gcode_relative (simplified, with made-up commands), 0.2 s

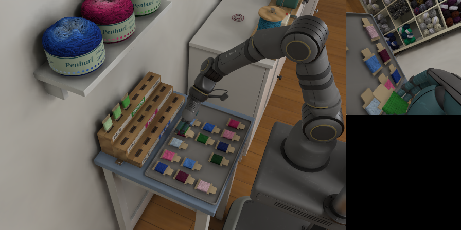R 449 68 90, 30 2 -95, 4 100 3, 30, tips 13 18 105, 18 60 106, 4 60 105. Base. Camera 184 726 922, 28 -61 -74, -91 -42 0

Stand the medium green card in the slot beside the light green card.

G91 G1 X28.6 Y-8.7 Z19.5 A-0.5 B-7.9 C-0.7 S14.6
M100 (thumb) -0.3 -2.2 0.0
M100 (index) -0.4 1.0 0.0
